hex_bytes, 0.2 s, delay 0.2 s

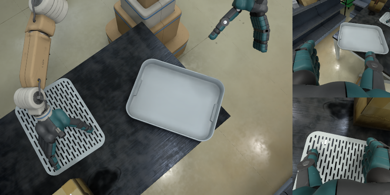R -301 983 119, 29 84 -45, -72 -12 -68, 156, tips 0 -94 181, 43 90 183, 14 90 183, -14 90 183, -43 90 183. L 364 831 506, -20 62 -75, -97 -5 22, 156, tips 0 97 180, 43 -93 183, 14 -93 183, -14 -93 183, -43 -93 183. Camera 1778, 1 95 30, 100 -1 0

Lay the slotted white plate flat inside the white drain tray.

7FF803807800800800003800800800800800800800800800800800800800800800800800800800800800000800800800800800800800800800800800800800800800
